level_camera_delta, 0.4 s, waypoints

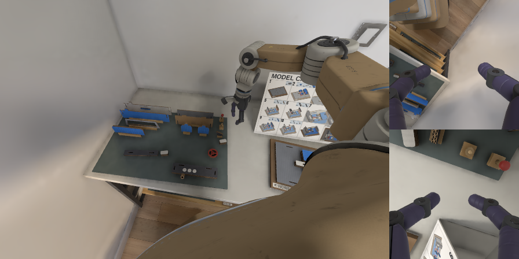R 198 550 504, 2 100 0, -17 0 99, 35, tips 0 -26 146, 0 26 146. L -339 145 -92, -1 100 0, -87 -1 -48, 60, tips 0 39 146, 0 -38 146. Base. Head -31 52. Camera 648, 0 79 62, 100 0 0

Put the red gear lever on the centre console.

R500499499500500500501t500499500i500500500 L500500499500500500501t500500500i500500500 B512498540
